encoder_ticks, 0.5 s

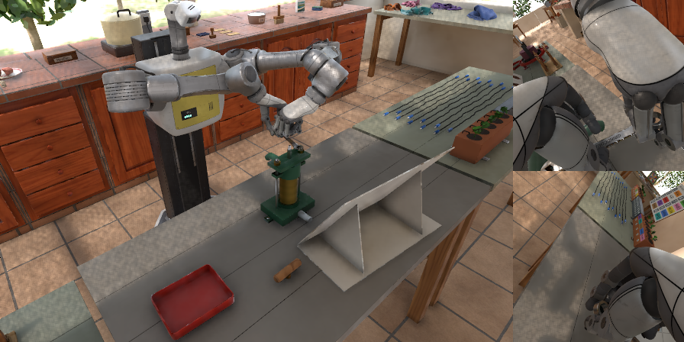R joints 105 48 -83 128 79 -46 30, 504 75 202, 17 -3 -98, 19 98 0, 5, tips 17 40 134, 25 61 135, 7 61 135, -11 44 71. L joints 90 51 -62 93 133 -79 -39, 576 57 219, -20 1 -98, 26 96 -4, 9, tips 17 -33 122, 18 -69 124, 7 -47 80, -11 -43 71. Torso joints 596. Base. Camera 1269 -652 765, -63 53 -57, 65 76 -3
3242,2596,1101,3507,2942,1520,2395,5,17,40,134,25,61,135,7,61,135,-11,44,71,3068,2624,1340,3103,3564,1153,1608,9,17,-33,122,18,-69,124,7,-47,80,-11,-43,71,596,0,0,2048

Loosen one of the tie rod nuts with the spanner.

3241,2593,1102,3489,2958,1522,2373,5,16,39,135,26,61,136,7,61,136,-11,44,71,3080,2615,1331,3077,3570,1140,1595,9,17,-33,122,18,-68,124,7,-47,80,-11,-43,71,594,0,0,2048
